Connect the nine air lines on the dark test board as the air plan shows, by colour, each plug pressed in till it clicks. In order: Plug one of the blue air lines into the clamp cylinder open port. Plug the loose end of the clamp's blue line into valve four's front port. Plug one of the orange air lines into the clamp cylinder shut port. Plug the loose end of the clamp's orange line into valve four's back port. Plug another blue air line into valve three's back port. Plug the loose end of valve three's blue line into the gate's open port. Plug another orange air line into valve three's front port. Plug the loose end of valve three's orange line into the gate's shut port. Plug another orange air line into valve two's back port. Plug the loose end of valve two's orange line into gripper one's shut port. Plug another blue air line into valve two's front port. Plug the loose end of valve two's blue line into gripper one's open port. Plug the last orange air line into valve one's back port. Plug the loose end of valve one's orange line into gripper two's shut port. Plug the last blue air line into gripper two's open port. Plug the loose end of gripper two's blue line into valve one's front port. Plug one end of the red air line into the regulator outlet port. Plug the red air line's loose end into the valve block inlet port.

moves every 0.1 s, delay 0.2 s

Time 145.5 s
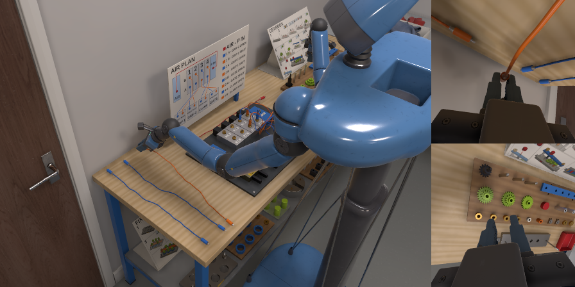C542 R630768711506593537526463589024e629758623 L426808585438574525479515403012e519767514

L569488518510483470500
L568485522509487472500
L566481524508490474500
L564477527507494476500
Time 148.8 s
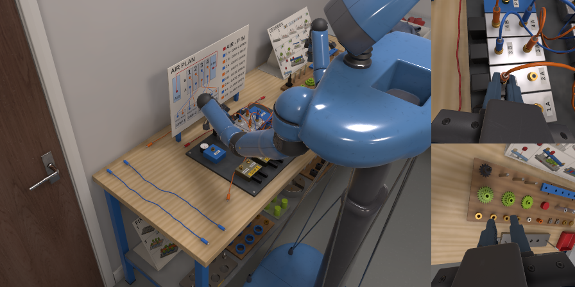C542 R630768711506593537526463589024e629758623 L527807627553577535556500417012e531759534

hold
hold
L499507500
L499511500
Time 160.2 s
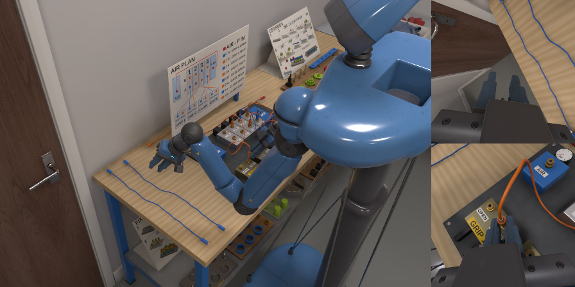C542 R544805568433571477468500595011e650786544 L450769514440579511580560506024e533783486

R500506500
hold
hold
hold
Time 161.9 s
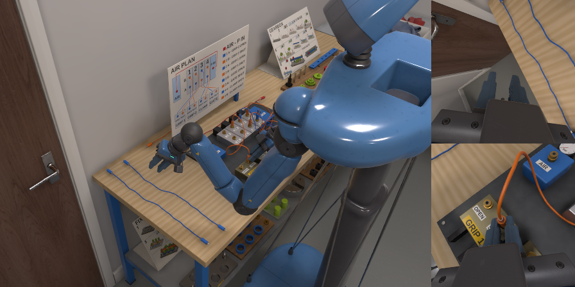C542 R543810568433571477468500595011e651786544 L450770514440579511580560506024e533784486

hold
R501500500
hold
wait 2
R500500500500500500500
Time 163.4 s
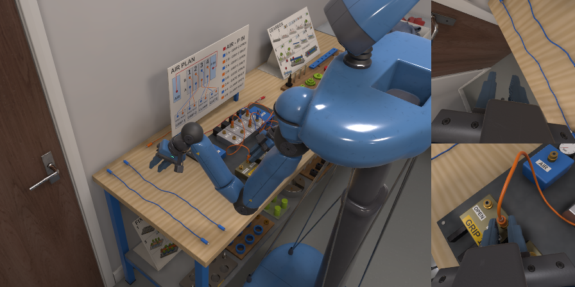C542 R543810568433570477468500595024e651786544 L450769514440579511580560506024e533783486

R502497501 L499501497500499500500
R510486504 L496504485501495499500
R519472507499500499500 L492509471501491497500
R523460508 L489513460501488496500
R520451507496500498500 L487514454501485496500
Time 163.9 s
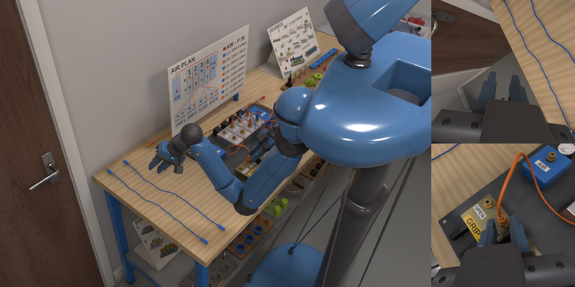C542 R545807569433570477468500595024e651785543 L449770511440579509580559509024e533784485

R505445502487504495500 L488514454501485496500
R489443496478508492500 L489513458501486496500
R475447489471510491500 L491512464501488497500
R465455481466510489500 L493510470501490498500
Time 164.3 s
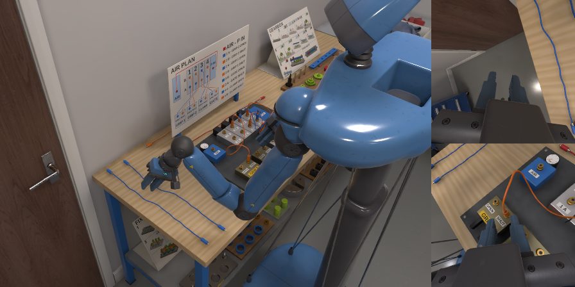C542 R552787571434570472471510595024e644787545 L444776493444583499580554527024e532784480

R457467474466505484500 L496507475501492498500
R451478468468500480500 L497505481501493499500
R447492464473496477500 L498503490
R447505462479494474500
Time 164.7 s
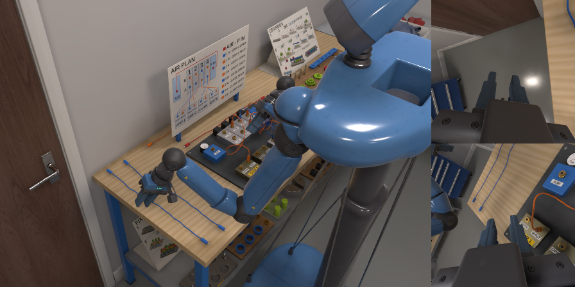C542 R538768564442563449488556582024e619788563 L441781479448585493577550540024e531784477

R451514460483495472500
R457519456486496470500
R463525453490499467500
R469529451493502463500
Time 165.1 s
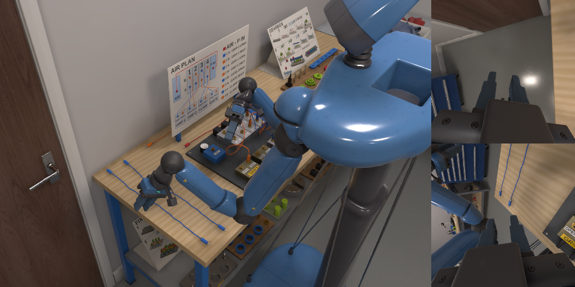C542 R518768550466559427507579561024e595780569 L440781476449585491575550543024e531784476

R477532450497504461500
R485535450501505460500
R493536452504506462500
R500535456506507465500
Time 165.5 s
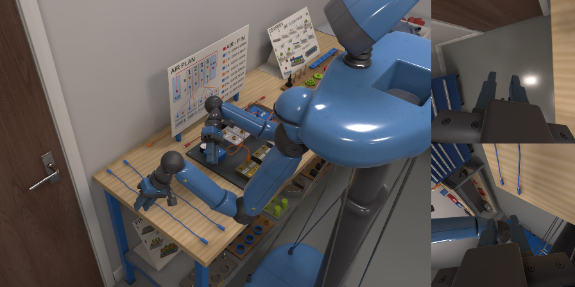C542 R502781528501557418553569549024e577770564 L440781476449585491575550543024e531784476

R506534462508506469500
R510532467509505473500
R511529474508504479500
R510526481506503485500
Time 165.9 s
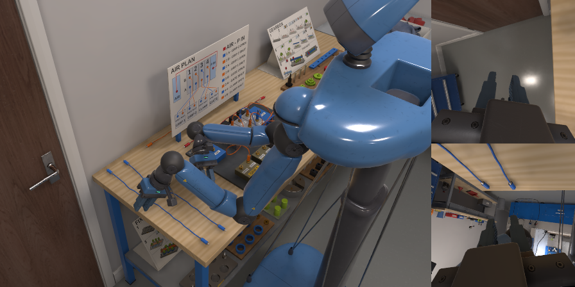C542 R501796509525556421584527546024e566762555 L440781476449585491575550543024e531784476

R508522487504502492500
R506517492503501496500
R504509497
R501502499
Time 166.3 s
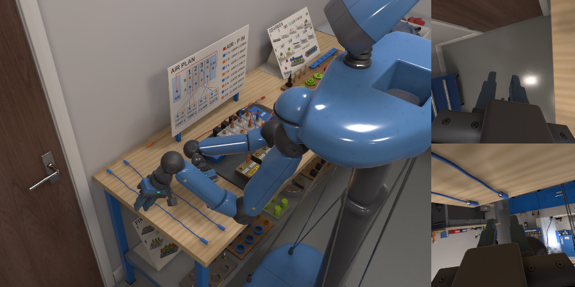C542 R505808499535555425590502544024e562757550 L440781476449585491576550543024e531784476

R500500500
hold
R501501499
R504504492500501500500
R508508484
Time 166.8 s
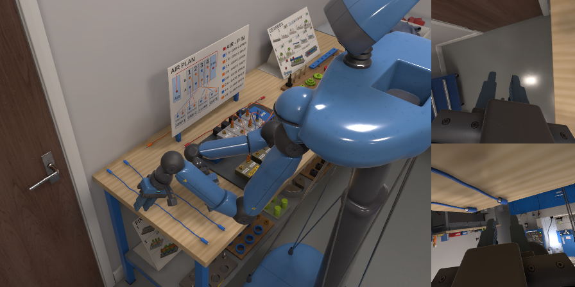C542 R506810498536556425590500543024e562756549 L440781476449585491576550543024e531784476

R510510481
R510510481
R509512482
R508514484
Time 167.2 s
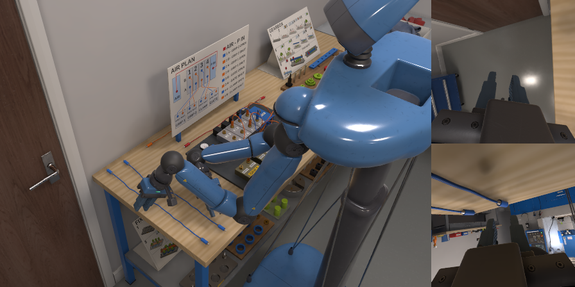C542 R508813494535556425590500543024e564759546 L440781476449585491576550543024e531784476

R506515489
R504514493
R502510496
R501506498
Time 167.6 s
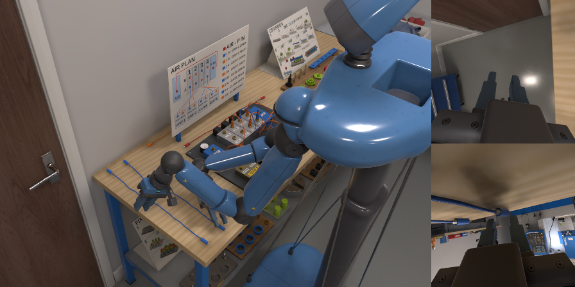C542 R512819486536556425590500543024e565760543 L440781476449585491576550543024e531784476

hold
hold
hold
R500502500500500500476
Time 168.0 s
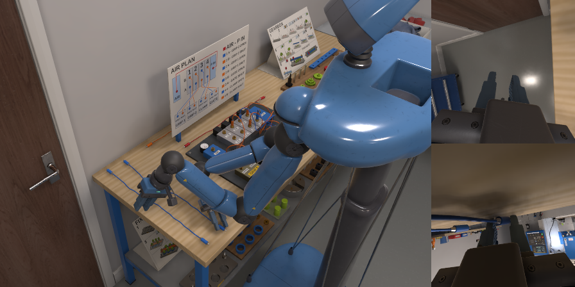C542 R513822485535556425590500543024e564758542 L440781477449585491575550543024e531784476

hold
hold
hold
hold
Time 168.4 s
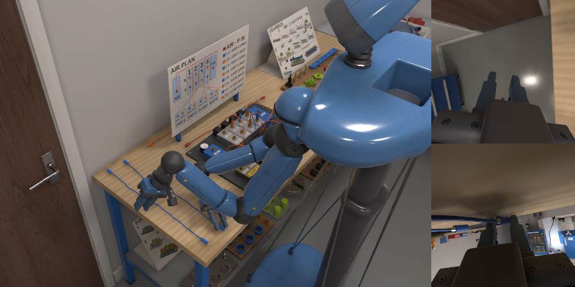C542 R513822485536555425590500543024e564758542 L441781476449585491575550543024e531784476

hold
hold
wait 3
R499490500 L497499486500498498500
R497476501 L493499470500495497500
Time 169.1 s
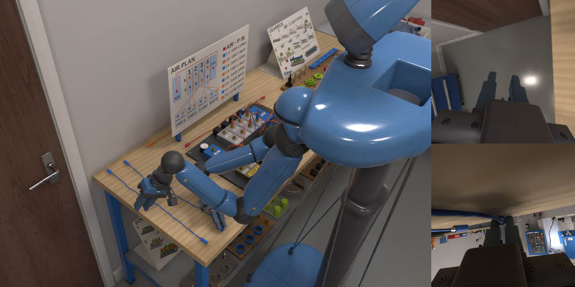C542 R513822485536555425590500543011e564758543 L441781476449585491575550543024e531784476

R497461505501502501500 L491498458500493497500
R499454509501504501500 L491497451500492496500
R506455512501506501500 L492496451501493496500
R511458514502508501500 L492496453501494497500
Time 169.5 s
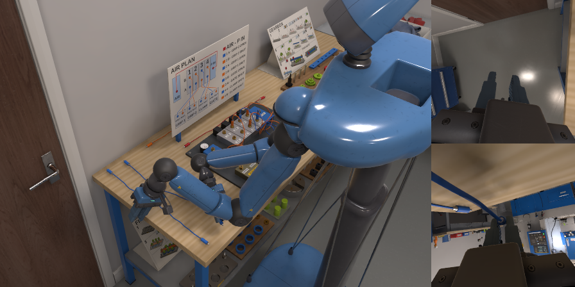C542 R511812486534557425591501541011e569763544 L438781465452587488574547547024e526782473

R516460517501510500500 L492497453501494498500
R522461523499513499500 L493497452501494498500
R528462529497515499500 L493496451501494497500
R532465534494516498500 L494495454502494497500
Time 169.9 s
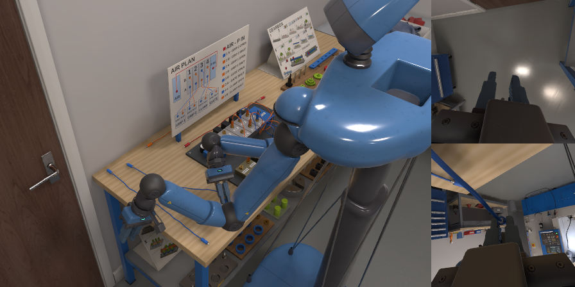C542 R517791494521559422596501527011e580773548 L433780441459590485571542557024e519778465

R535471532492516497500 L495496459502494498500
R539478520494516497500 L496497465502494499500
R540485504498516497500 L497496470502495499500
R535491489503514499500 L498497475501496499500
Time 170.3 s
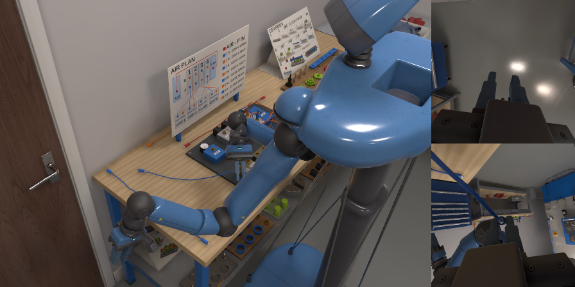C542 R529779506504554416600501505011e598783555 L431778424464592485568537563024e512772455

R525495489507511504500 L499498482501497499500
R507499514511507513500 L499499491
R492501542516505521500 L499500498500499500500
R484501561521504525500
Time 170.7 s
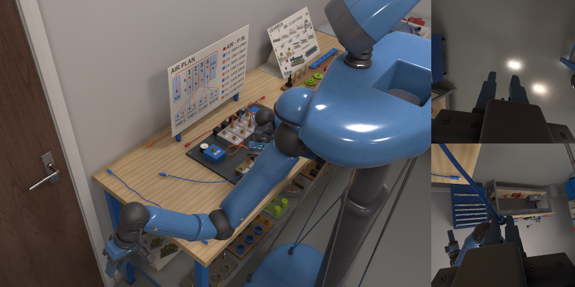C542 R544774505483558420598505483011e617787554 L430777412466593485564534568024e509768449

R483501570526504525500 L500499502
R485500573530504522500
R487499573532503518500
R488498573532503514500
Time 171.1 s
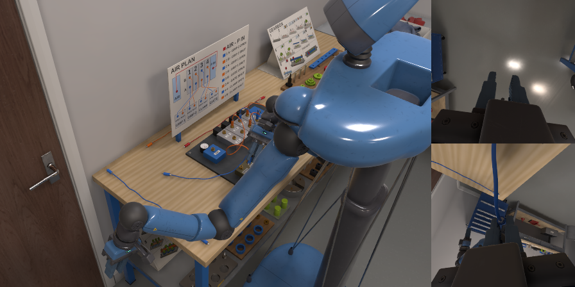C542 R538774532455570444588545486011e621788556 L429777412466593485564535569024e509768449

R490498574533502509500
R492497575534501505500
R494496575533500501500
R498495576534499497500
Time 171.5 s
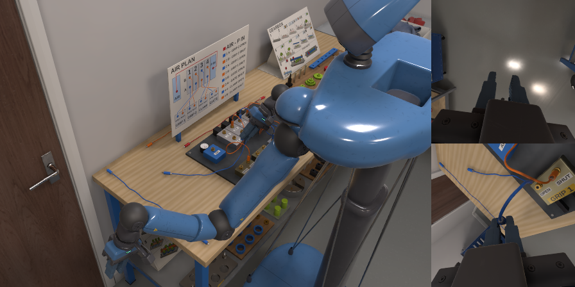C542 R534773563441578482578562510011e619788558 L429777412466593485564535569024e509768449

R502495575535498493500
R506497573536496486500
R508504567533494481500
R510522553525494480500
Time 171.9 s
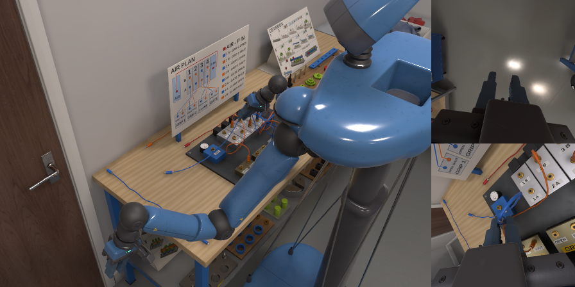C542 R534771596446582521581543540011e612786563 L429777412466593485564535569024e509768449

R511539536517495482500
R509546518509497487500
R507545506504499493500
R505540500
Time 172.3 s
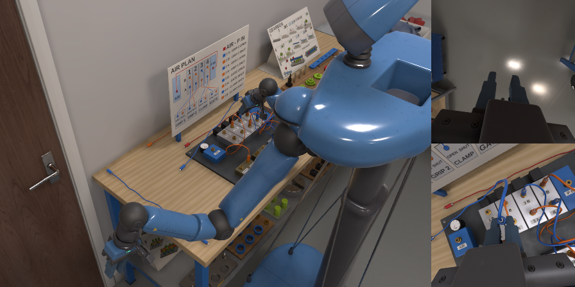C542 R538783616466583544583505555011e611786564 L429777412466593485564535569024e509768449

R503534498500500499500
R502528499
R501520499
R501510499
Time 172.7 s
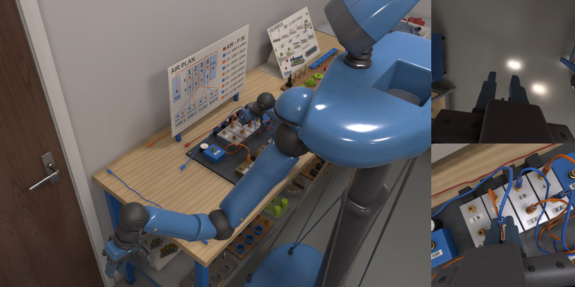C542 R540799616470584546583500555011e621788560 L429777412466593485564535569024e509768449

hold
hold
hold
hold
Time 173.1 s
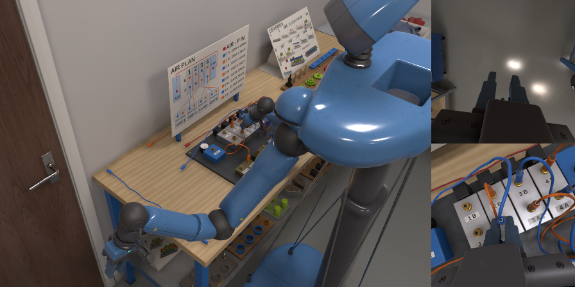C542 R540803616470584546583500555011e624788558 L429777412466593485564535569024e509768449

hold
hold
R500500500
R499503501499499500500
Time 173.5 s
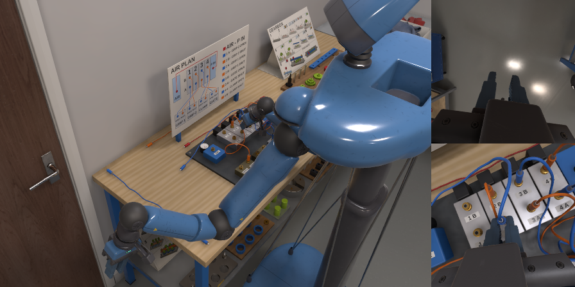C542 R540803616470584546583500555011e623788558 L429777412466593485564535569024e509768449

R499506501
R500507501
R500508500
R500507500
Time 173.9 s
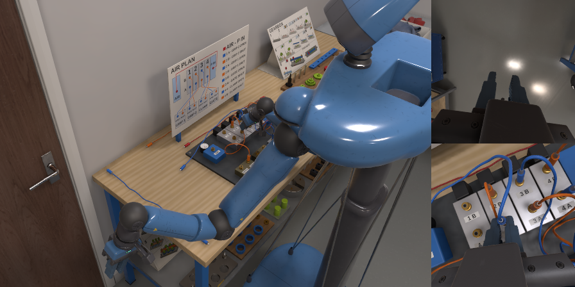C542 R540805616469584545583501556011e623788559 L429777412466593485564535569024e509768449

R500506500
hold
hold
hold
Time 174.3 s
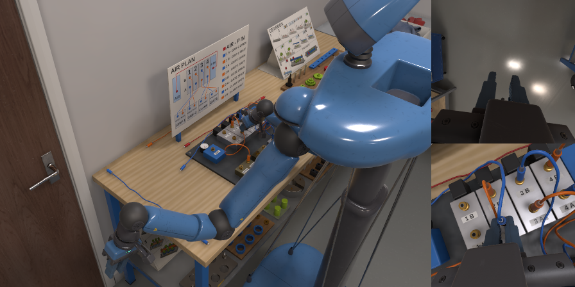C542 R540807616469584545583501556011e625788558 L429777412466593485564535569024e509768449

R500507500
R500511499
R500514500
R500516500
hold
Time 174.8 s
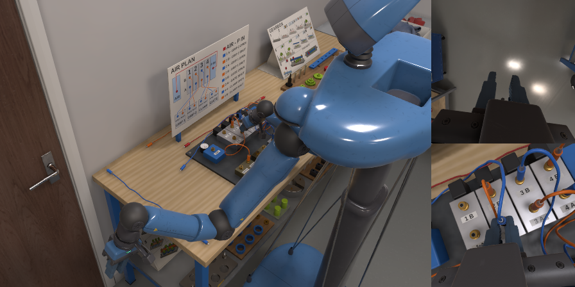C542 R540808616469583546583501556011e625788558 L430777412466593485564535569024e509768449

hold
R500507500
R500503500
R500501500
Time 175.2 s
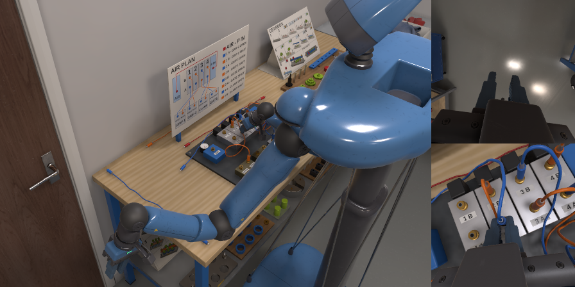C542 R540809616468582547583501556011e626788557 L430777412466593485564535569024e509768449

R500498499
hold
hold
hold
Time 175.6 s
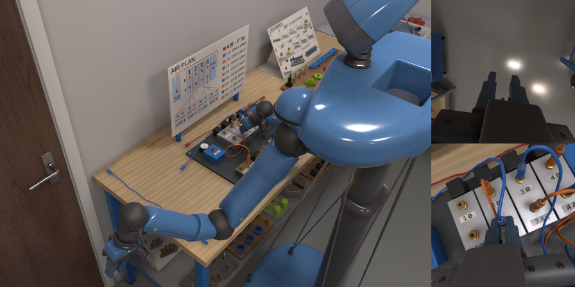C542 R540809617469584545583500556011e625788558 L429777412466593485564535569024e509768449

R500498499500500500513
hold
hold
hold
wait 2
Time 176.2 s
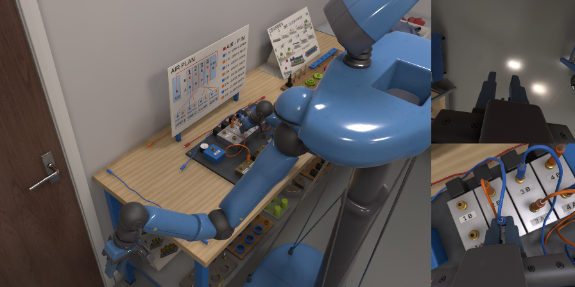C542 R540809617470584545583500556015e625788558 L429777412466593485564535569024e509768449

R501499500
R504489496
R507476490
R508463487501499500500
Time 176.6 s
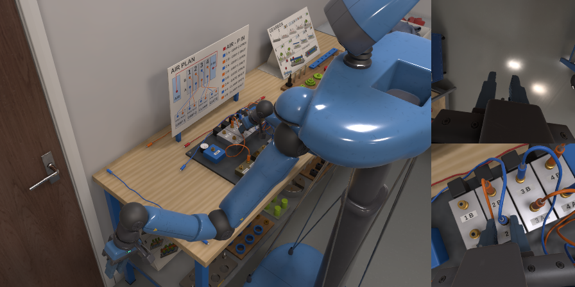C542 R540808616469584545583500556024e625788558 L429777412466593485564535569024e509768449

R507454487
R502445491501500502500
R493443495500501505500
R475452493493504510500
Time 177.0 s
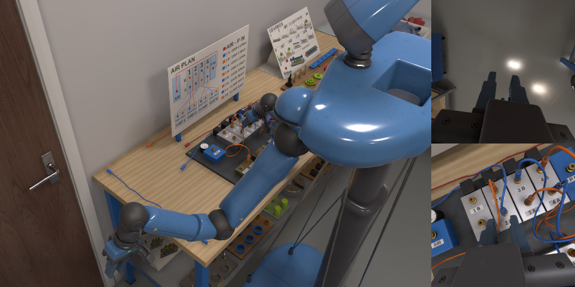C542 R543793611469584545582500557024e622788559 L429777412466593485564535569024e509768449

R458467489485507514500
R449487482476511514500
R446503476470515512500
R447513473467517507500
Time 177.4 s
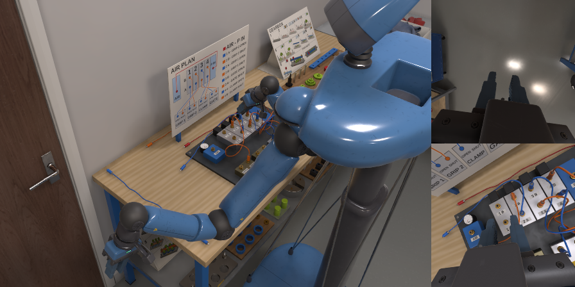C542 R533773608459583539584518551024e606784565 L429777412466593485564535569024e509768449

R449518472466517503500
R450523474466517498500
R451527477467516494500
R456528480469516492500
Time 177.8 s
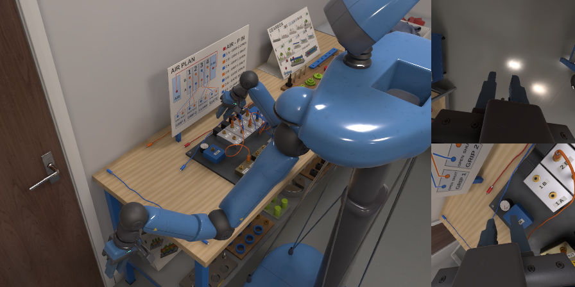C542 R510777597455589509589543514024e592778570 L429777412466593485564535569024e509768449

R462528483472516491500
R470525486476514491500
R476522488479513491500
R481518490482512492500
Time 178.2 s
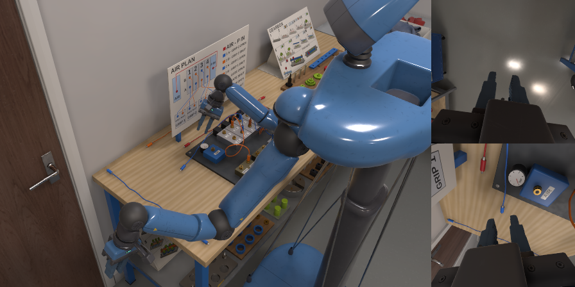C542 R490789588464590477592530473024e579770575 L429777412466593485564535569024e509768449

R486515492485510493500
R490513494488508494500
R492510496491507496500
R496505498495504498500
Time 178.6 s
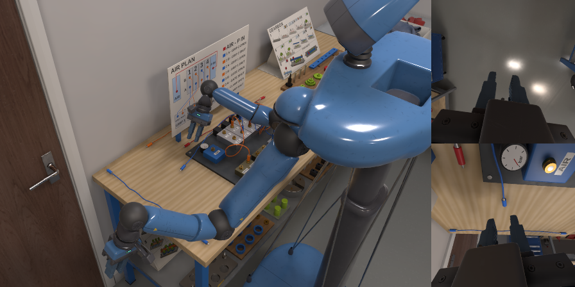C542 R481797583470585458588508453024e572763579 L429777412466593485564535569024e509768449

hold
hold
R495503490496500503500
R489507480492499506500
